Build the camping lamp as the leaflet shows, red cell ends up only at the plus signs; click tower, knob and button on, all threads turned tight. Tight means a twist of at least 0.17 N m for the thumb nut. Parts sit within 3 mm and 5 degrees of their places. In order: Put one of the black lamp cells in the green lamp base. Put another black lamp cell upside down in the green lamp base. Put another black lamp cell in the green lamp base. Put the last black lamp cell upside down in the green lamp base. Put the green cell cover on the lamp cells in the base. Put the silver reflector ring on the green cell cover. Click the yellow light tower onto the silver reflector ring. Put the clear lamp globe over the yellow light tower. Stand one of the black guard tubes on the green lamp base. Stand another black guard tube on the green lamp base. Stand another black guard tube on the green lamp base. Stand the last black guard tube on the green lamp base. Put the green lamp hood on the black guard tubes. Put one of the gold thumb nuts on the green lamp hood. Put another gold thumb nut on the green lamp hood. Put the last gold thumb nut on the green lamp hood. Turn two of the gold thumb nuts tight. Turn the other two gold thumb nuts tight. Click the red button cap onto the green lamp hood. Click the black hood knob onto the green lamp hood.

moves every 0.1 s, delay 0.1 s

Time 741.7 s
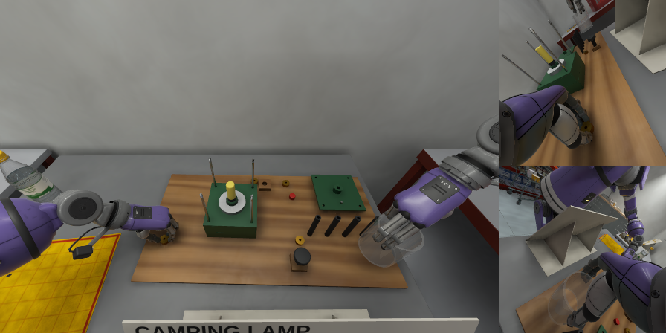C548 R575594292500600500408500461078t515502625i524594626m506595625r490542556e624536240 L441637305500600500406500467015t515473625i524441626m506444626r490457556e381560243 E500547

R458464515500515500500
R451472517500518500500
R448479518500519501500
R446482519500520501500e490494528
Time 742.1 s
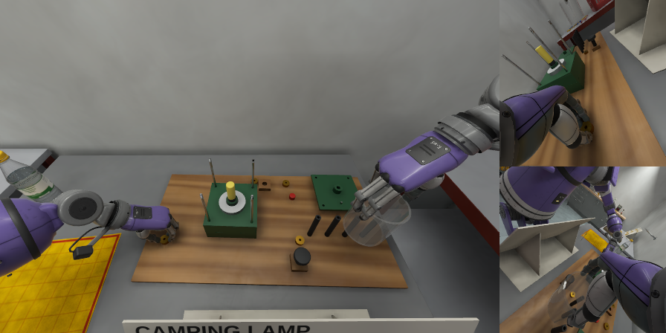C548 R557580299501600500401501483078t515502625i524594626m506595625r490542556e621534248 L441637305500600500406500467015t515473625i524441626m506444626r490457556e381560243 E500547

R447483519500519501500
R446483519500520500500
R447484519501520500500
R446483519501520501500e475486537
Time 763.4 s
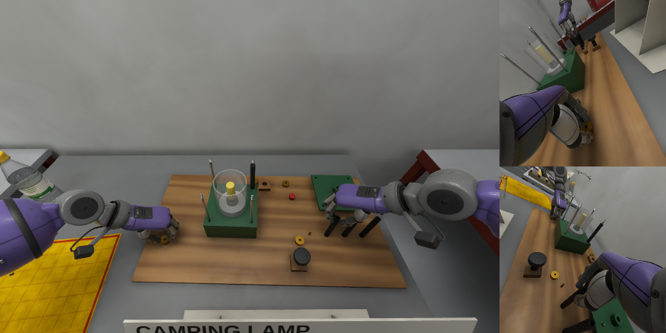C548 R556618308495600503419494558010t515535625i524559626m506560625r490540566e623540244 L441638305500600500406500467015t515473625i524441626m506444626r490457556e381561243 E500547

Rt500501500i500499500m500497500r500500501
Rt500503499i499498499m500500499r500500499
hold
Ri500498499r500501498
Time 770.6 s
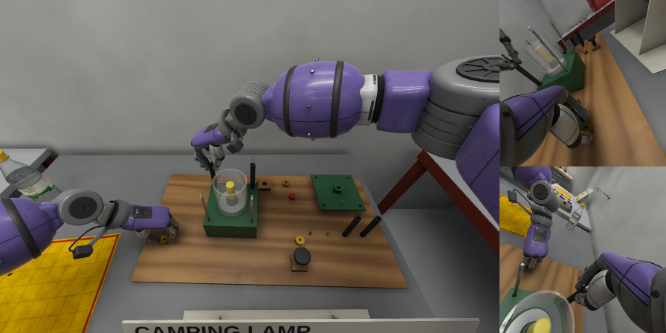C548 R475599338498600503406497535006t515537624i524557625m506558625r490542558e564534298 L441637305500600500406500466015t515473625i524441625m506444626r490457556e381560243 E500547

Rt501503500i500498500m500499500 Lt501480494m500506497
Rt501500500i500501500m500499500
Rt500499500m500501500
R500500500t500498500i500502500m500502500
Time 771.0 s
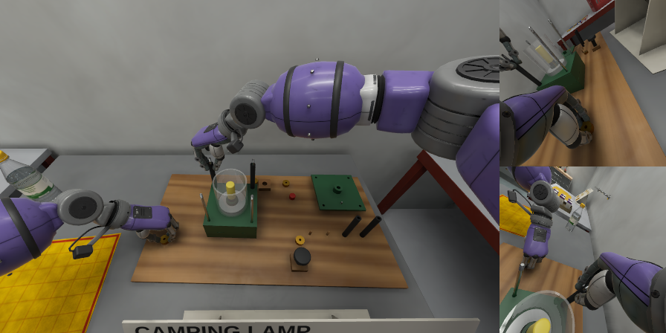C548 R475599338498600503406497535008t515536624i524558626m506559625r490542558e564534298 L441637305500600500406500466015t514472624i524441625m507444626r490457556e381560243 E500547

Rt500498500i500502500m500503500
Rt500497500i500503500m500503500
Rt500492500i500510500m500508500r500499503
Rt500490500i500511500m500509500r500499505
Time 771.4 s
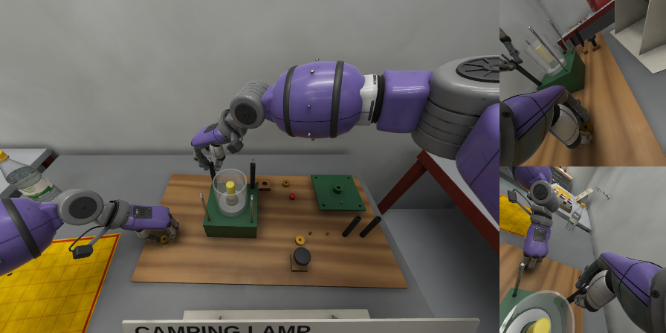C548 R475599338498600503406497535016t515532624i524562626m506564625r490542558e564534298 L441637305500600500406500466015t514472624i524441625m507444626r490457556e381560243 E500547

Rr500499506 Lt503480494m499507497
Rr500499505
Rt500498500
Rr500500502
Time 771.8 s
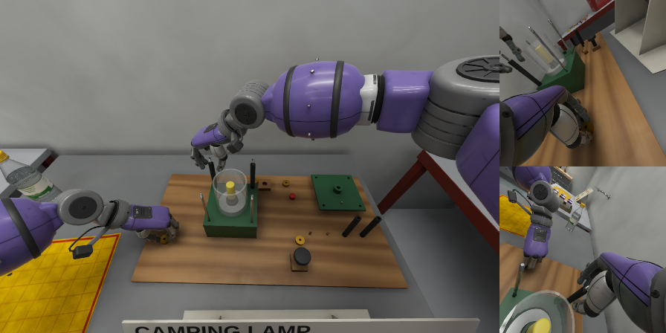C548 R475599338498600503406497535032t515524624i524570626m506570625r490540565e564534298 L441637305500600500406500466015t514472624i524441625m506444626r490457556e381560243 E500547

R500499500
hold
R500491501
R500478500e502486499
R506468498e509480497 Lt504480494i497512496m500508497
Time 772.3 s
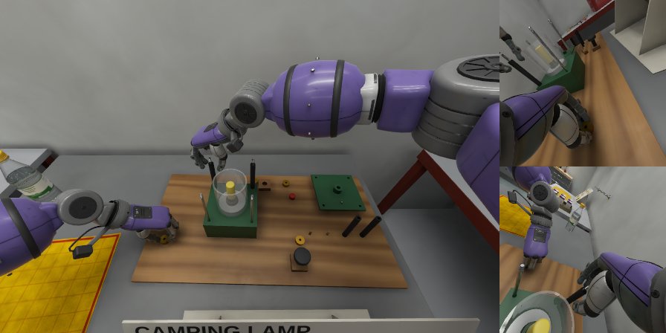C548 R475596338498600503406497535032t515523624i524570626m506570625r490540566e564532298 L441637305500600500406500466015t514472624i524441625m506444626r490457556e381560243 E500547

R518465495e520480494
R533475490e534485489
R546492486500500501500e546493483
R554507483
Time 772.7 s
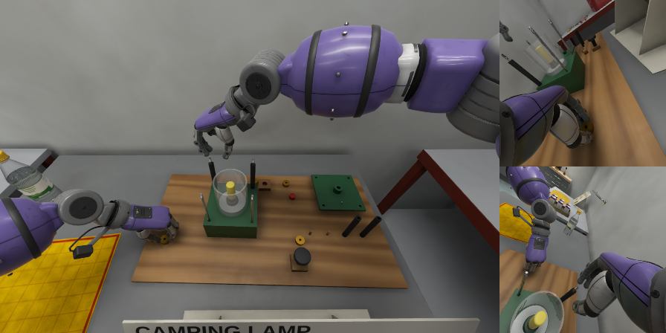C548 R484584335498600503406497535032t515523624i524570626m506570625r490540566e578526294 L441637305500600500406500467015t515472624i524440626m506444626r490457556e381560243 E500547

R556514482
R558517482499500500500
R557516482e546509467
R557516482e543509464
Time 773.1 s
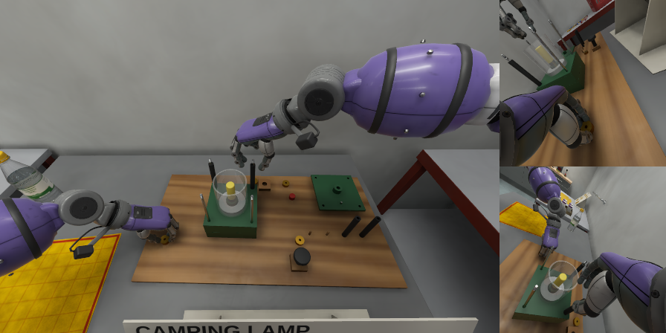C548 R508590328496600504407495535032t515523624i524570626m506570625r490540566e598530281 L441637305500600500406500466015t516472624i524440626m506444626r490457556e381561243 E500547

R556515482499499500500e539511461
R557517482e537510458
R557516483499500501500
R557517482
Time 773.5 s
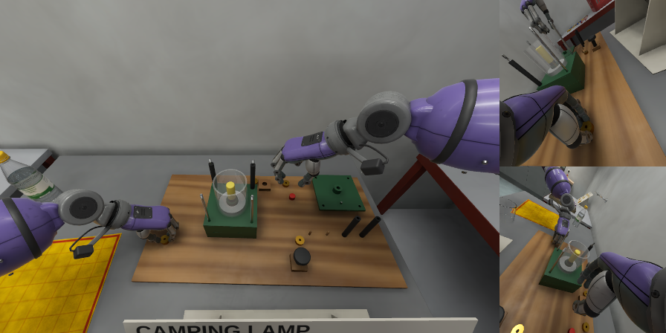C548 R531596320496600503406495535032t515523624i524570626m506570625r490540566e614534264 L441637305500600500406500466015t516473625i524441626m506444626r490457556e381560243 E500547

R556514482
R556516482
R556516483499500500500
R549516485
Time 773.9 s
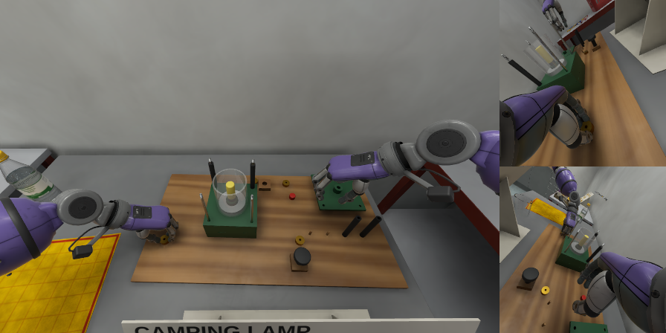C548 R555602312495600503407494535032t515523624i524570626m506570625r490540566e623537245 L441637305500600500406500466015t516472625i524441626m506444626r490457556e381560243 E500547

R537518489
R523515493
hold
R503502500500500500500
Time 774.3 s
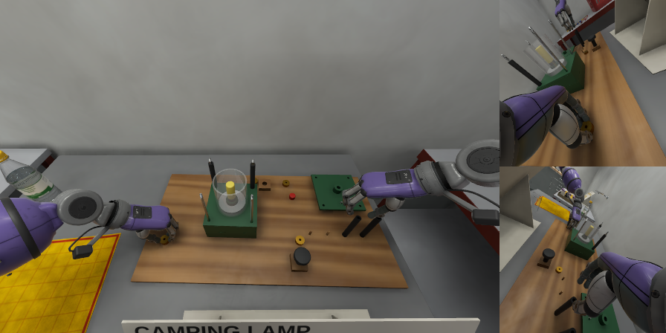C548 R569609308495600502407494535032t515523624i524570626m506570625r490540566e624538238 L441637305500600500406500466015t516472625i524441626m506444626r490457556e381560243 E500547

hold
R500500500
hold
Lt501480494m500507497
hold
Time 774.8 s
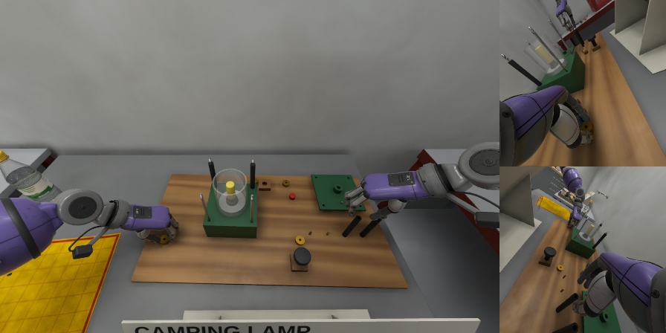C548 R569609308495600502407494535032t515523624i524570626m506570625r490540566e624538238 L441637305500600500406500467015t516472625i524441626m506444626r490457556e381560243 E500547

hold
R500508500t500505500i499494500m500495500
R499516500t500511500i499488500m500489500
R499520500t500512500i500488500m500488500e498501508
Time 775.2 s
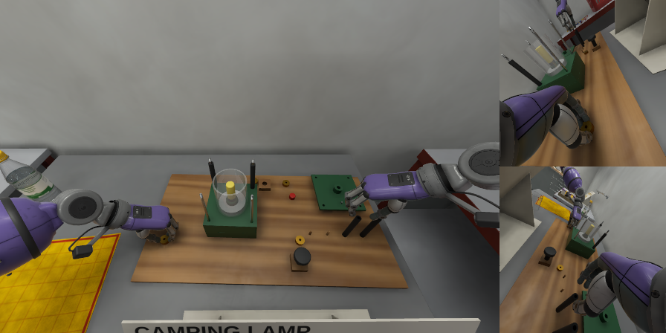C548 R569611308495600502407494535027t515526624i524567626m506568625r490540566e624538239 L441637305500600500406500466015t515472624i524441626m507444626r490457556e381560243 E500547

R500519500t500503499i500498499m500499499r500500499
R500511501t500503499i500498499m500499499r500500498
R500505499t500502500i500498500m500497500r500500501
Rt500501500i500497500m500498500r500499500
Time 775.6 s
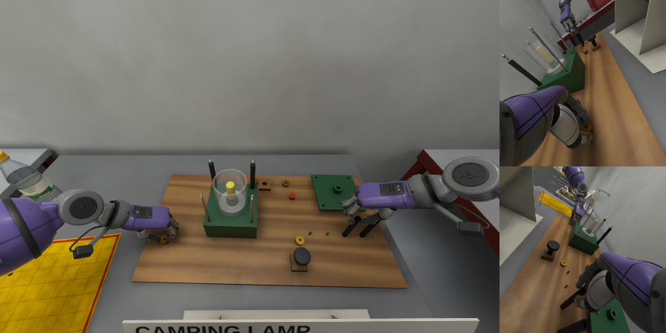C548 R568617308495600502407494535012t515534624i524560625m506561624r490541565e623539242 L441637305500600500406500466015t515472624i524441626m507444626r490457556e381560243 E500547

Rr500500499
R500500500500499500500t500501500i500498500m500499500r500500497
hold
hold
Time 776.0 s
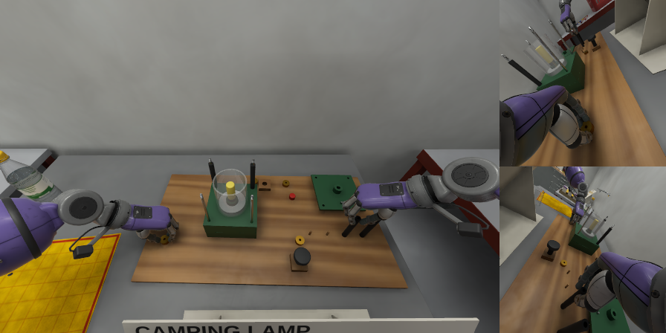C548 R569617308495600502406494534008t515535624i524557626m506558625r490540563e623539242 L441637305500600500406500466015t515472624i524441626m507444626r490457556e381560243 E500547

Rt500502500m500499500
R500499501
R500495501t500503499i499498499
R500484500m500498499
R499471500r500501499
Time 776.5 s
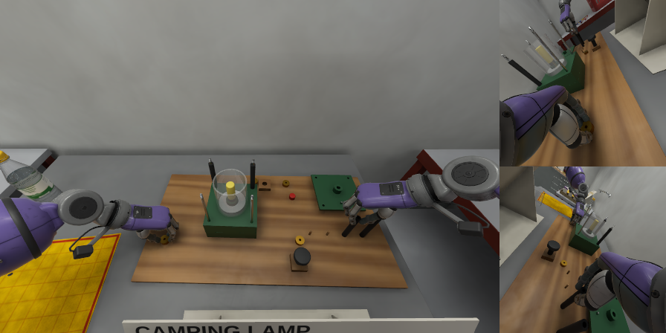C548 R569616308495600502406494534007t515535624i524557625m507558625r490540563e624538241 L441637305500600500406500466015t515472624i524441626m507444626r490457556e381560243 E500547

R496459500
R490453500500499500500m500499500
R477453500500498500500
R463460501499496500500
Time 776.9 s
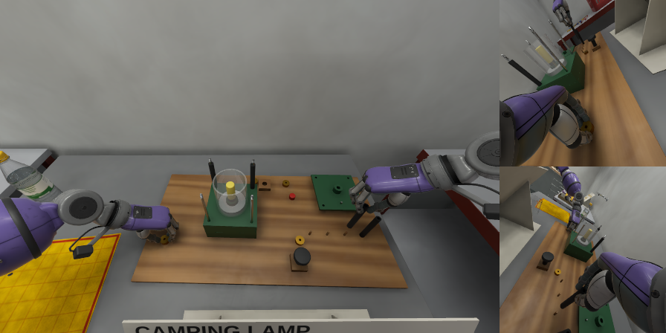C548 R566598308495600502406494534007t514535624i523556625m507558625r490541562e624535238 L441637305500600500406500466015t515472624i524441626m507444626r490457556e381560243 E500547

R452467502499495500500
R446472502500494500500e490490534
R444474501500494500500e486488538
R444474501500494500500e482486541
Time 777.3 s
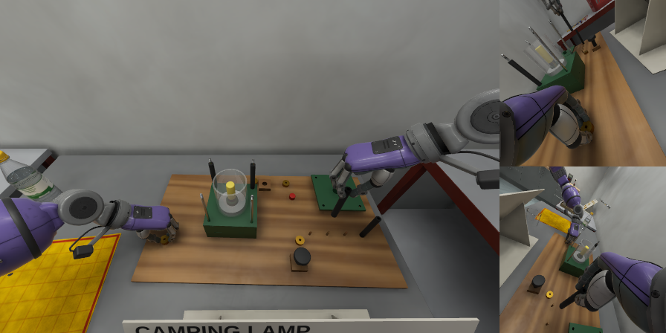C548 R545585309495600502404495527007t514535624i523556625m507558625r490541562e620532252 L441637305500600500406500467015t515472624i524441626m507444626r490457556e381560243 E500547

R445476501500494501500e478486541
R445476501500494501500e473485542
R445474501500494501500e471482540
R445475501500495500500
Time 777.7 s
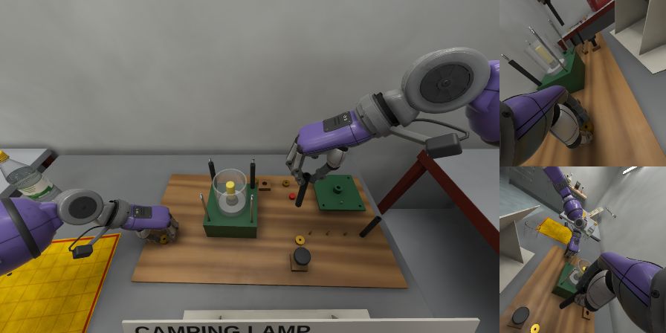C548 R519573309495600501402495517007t514535624i523556625m507558625r490541562e609525269 L441637305500600500406500466015t515472624i524441626m507444626r490457556e381560243 E500547

R445475501500495500500
R445475501500494501500
R445475501500494501500e457482530
R445476501501494501500e455481526
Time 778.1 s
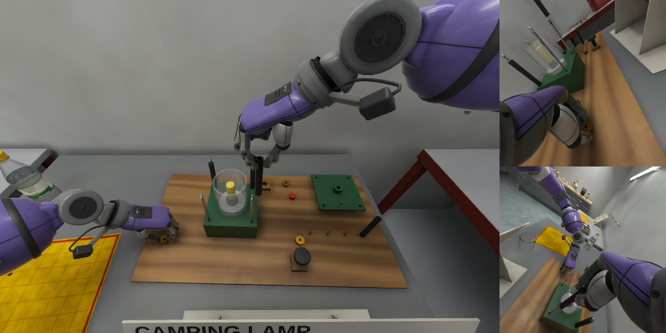C548 R499563310495600500401495510007t514535624i523556625m507558625r490541562e592517285 L441637305500600500406500467015t515472624i524441626m507444626r490457556e381560243 E500547

R448479501501495501500e454484522
R450485501500495500500
R464500501500496500500
R478516500
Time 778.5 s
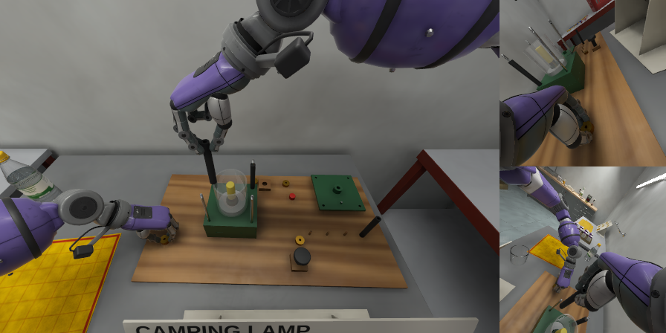C548 R477556310495600500400495502007t514535624i523556625m507558625r490541562e574513293 L441637305500600500406500466015t515472624i524441626m507444626r490457556e381561243 E500547

R492524500 Lt503480494i498511496m499508496
R498524500
R500516500
hold
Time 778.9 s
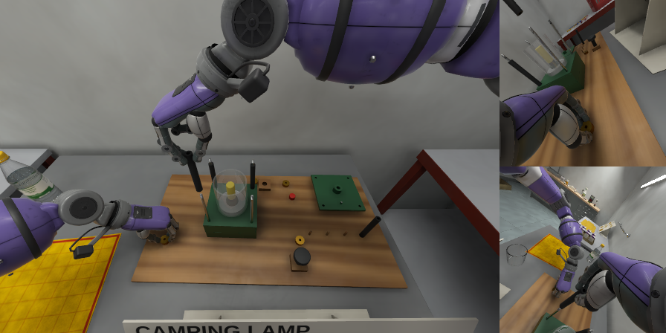C548 R474565310495600500400495501007t514535624i523556625m507558625r490541562e572518295 L441637305500600500406500467015t515472624i524441626m507444626r490457556e381560243 E500547

hold
hold
hold
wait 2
R500504500502499501500e502499499
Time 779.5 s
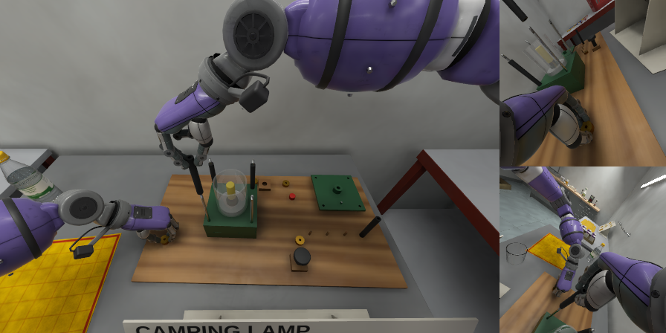C548 R474566310494600500400494501007t514535624i523556625m507558625r490541562e572518295 L441637305500600500406500467015t515472625i524441626m507444626r490457556e381560243 E500547

R500508500504499501500e502498499
hold
R500502500502500501500
hold
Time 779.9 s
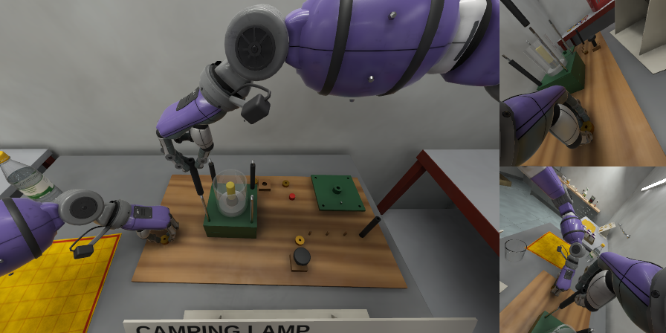C548 R474568310493600504400493500007t514535624i523556625m507558625r490541562e573518294 L441638305500600500406500467015t516473625i524441626m506444626r490457556e381561243 E500547

hold
hold
R500501499
R500503499
R500504499
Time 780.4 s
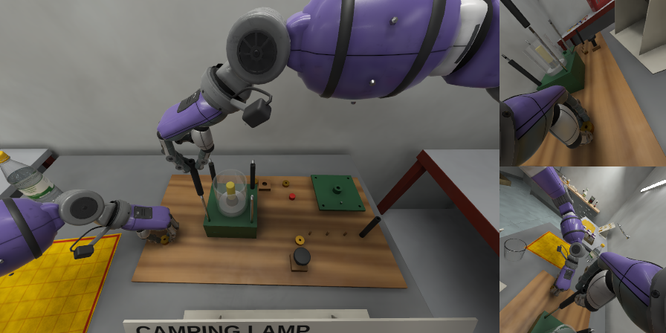C548 R474569310493600504400493500007t514535624i523556625m507558625r490541562e573518294 L441637305500600500406500466015t516472625i524441626m506444626r490457556e381561243 E500547

R500504500
R500505500
R500506500500501500500
R500506500500508500500
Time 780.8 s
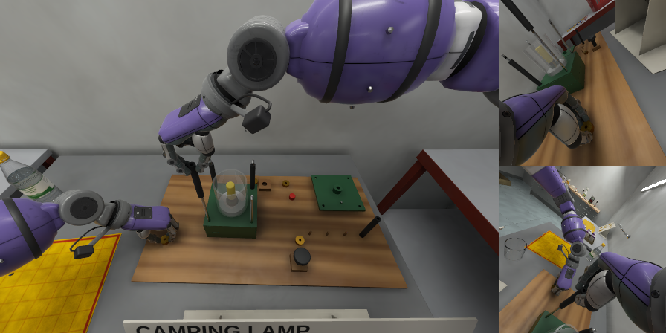C548 R474571310493600504400493501007t514535624i523556625m507558625r490541562e573519294 L441637305500600500406500466015t516473625i524441626m506444626r490457556e381561243 E500547

R500506500500514500500
R500505500500518500500
R500505499500517500500e496481496
R500503499500511500500
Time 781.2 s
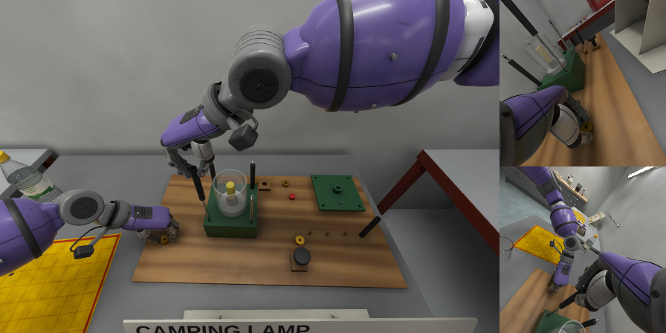C548 R474573310494600506403493523007t514535624i523556625m507558625r490541562e573513293 L441637305500600500406500466015t516473625i524441626m506444626r490457556e381561243 E500547

hold
hold
hold
R500503500500493500500t502507498i500497499m499496498
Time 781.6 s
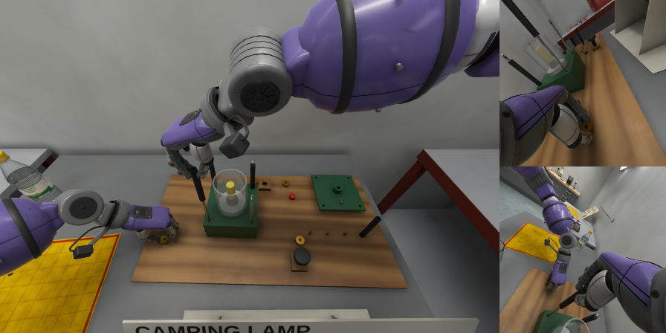C548 R474573310494600506404493526007t515535624i523556625m507558625r490541562e573511293 L441637305500600500406500467015t516472625i524441626m506444626r490457556e381560243 E500547

R500506501500486500500t502511497i500495499m499494498r500500498
R500514501500487500500r500500497
R500521501500492500500 Lt501480494
R500525500500494500500t501507498i499496499m500496498r500501497
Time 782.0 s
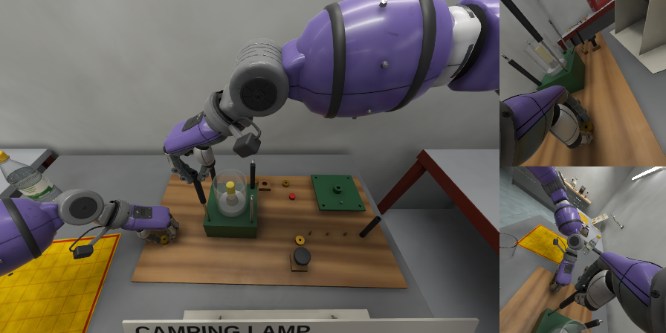C548 R474579310494600505401493511004t515537624i524556626m506556625r490541559e573518294 L441637305500600500406500466015t515472625i524441626m506444626r490457556e381560243 E500547

R500526500500495500500t500505499i499497499m500498499e497517504
R500527500500495500500t500503499i499498499e498514503
R500527500500495500500t500503499m500499499r500500501
R500525500500495500500t500502499i499499499r500499502
